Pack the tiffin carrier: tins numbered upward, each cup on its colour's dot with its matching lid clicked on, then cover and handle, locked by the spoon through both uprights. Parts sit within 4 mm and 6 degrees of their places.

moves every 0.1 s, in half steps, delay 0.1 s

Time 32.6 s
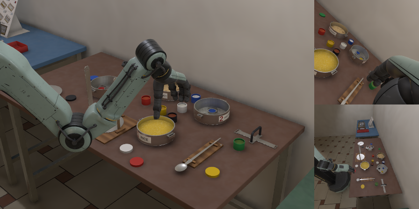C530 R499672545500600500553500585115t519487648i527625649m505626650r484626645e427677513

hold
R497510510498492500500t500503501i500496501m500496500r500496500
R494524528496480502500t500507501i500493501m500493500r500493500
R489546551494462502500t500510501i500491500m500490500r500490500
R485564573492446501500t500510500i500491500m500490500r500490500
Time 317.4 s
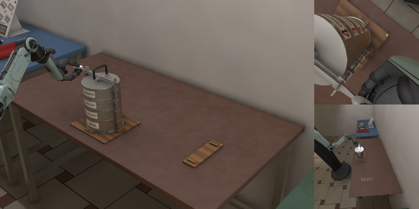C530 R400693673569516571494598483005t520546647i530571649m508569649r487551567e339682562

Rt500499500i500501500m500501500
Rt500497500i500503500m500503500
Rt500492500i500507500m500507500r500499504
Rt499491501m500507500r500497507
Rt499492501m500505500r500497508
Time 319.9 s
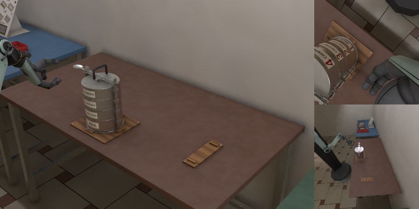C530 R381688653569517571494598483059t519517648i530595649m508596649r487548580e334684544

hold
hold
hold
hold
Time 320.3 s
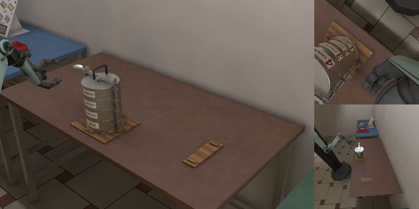C530 R381688653569517571494598483059t519517648i530595649m508596649r487548580e334684544

hold
hold
hold
hold
hold
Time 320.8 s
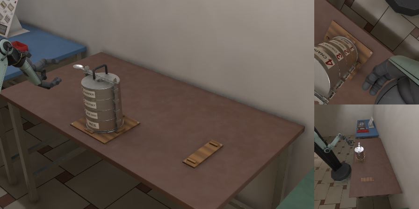C530 R381688653569517571494598483059t519517648i530595649m508596649r487548580e334684544

done
